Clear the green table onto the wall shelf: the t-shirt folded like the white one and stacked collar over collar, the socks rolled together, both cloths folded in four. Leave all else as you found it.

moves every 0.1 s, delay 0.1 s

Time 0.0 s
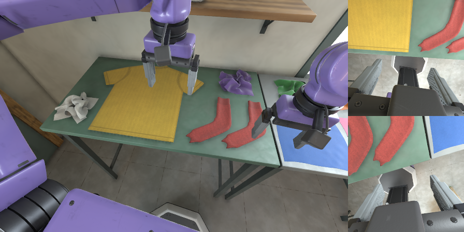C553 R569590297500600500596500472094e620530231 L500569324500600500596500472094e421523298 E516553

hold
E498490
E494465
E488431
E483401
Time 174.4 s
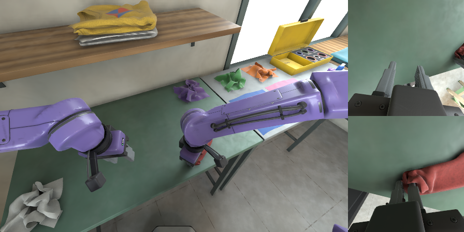C548 R518630309503600504554495584004e586532288 L465605301514597520599485504041e380544258 E500548

R500502500
hold
hold
R500501500
hold
hold
hold
R500502500
hold
hold
R500501500
hold
hold
R500502500
hold
hold
R500501500
hold
hold
hold
R500502500
hold
hold
R500501500
hold
hold
R500502500
hold
hold
R500501500
hold
hold
R500502500
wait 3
R500501500
hold
hold
R500502500
hold
hold
R500501500
hold
hold
R500502500
hold
hold
R500498500498501501500
R500494500497500502500
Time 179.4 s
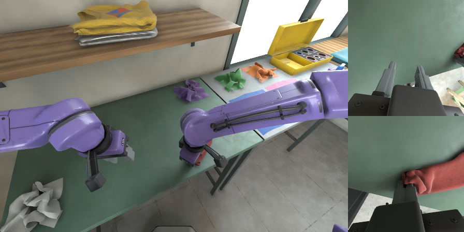C548 R518630309503600504554495584004e586531288 L465605301514597520599485504041e380544258 E500548

R500489500495500503500
R501485500494500504500
R500484500493500505500
R500484500493500505500
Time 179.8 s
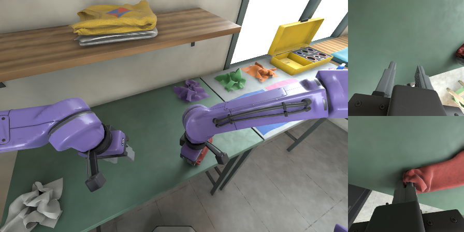C548 R518627309500600499554501584004e590532287 L465605301514597520599485504041e380544258 E500548

R501485501491500506500
R502484503489500506500
R504485506488500507500
R506485509488500508500
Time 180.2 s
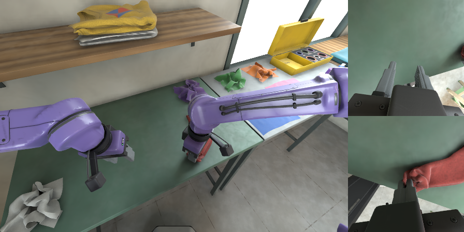C548 R519622310494599490554512583004e594535286 L465605301514597520599485504041e380544258 E500548

R507488511487500508500
R508490512487500508500
R508492513487500508500e512520505
R508494513488500508500
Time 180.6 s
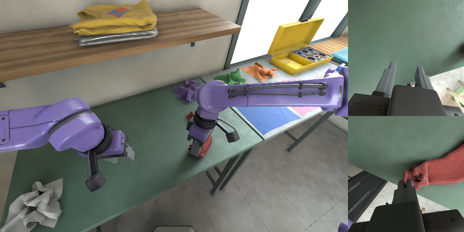C548 R520618313486597478552526581004e598538287 L465605301514597520599485504041e380544258 E500548

R508496514488500508500
R509497514488500508500
R508498513489500507500
R507499512491500506500
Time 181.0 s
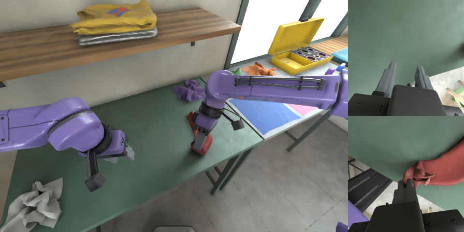C548 R523616317477590464549543576004e601545289 L465605301514597520599485504041e380544258 E500548

R505500508494500504500
hold
hold
hold
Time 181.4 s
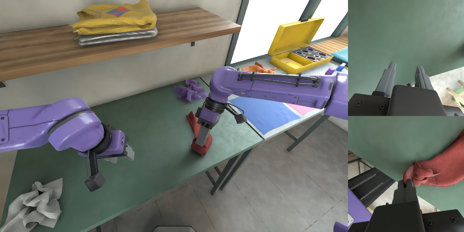C549 R525616320474587458547549573004e601547290 L465605301514597520599485504041e380544258 E500548

hold
R502501504498500501500
R504501508496500503500
R507503511495500504500
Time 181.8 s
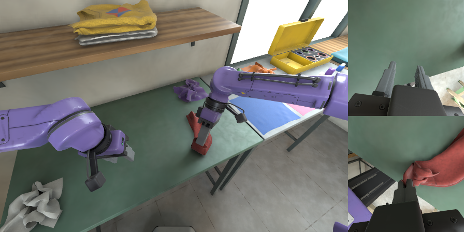C548 R525616321473586457546551572004e601548290 L465605301514597520599485504041e380544258 E500548

R508504513494500504500
R508506514493500505500
R508507514493500505500
R508508513494500504500
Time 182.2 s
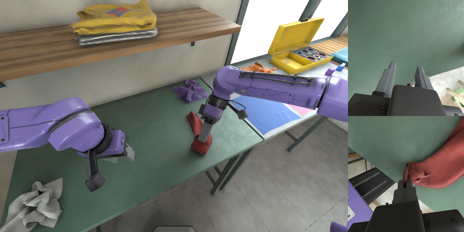C548 R528618325468581451544559568004e600551292 L465605301514597520599485504041e380544258 E500548

R508508512494500504500
R507509511495500503500
R507510511495500503500
R506512510496500502500
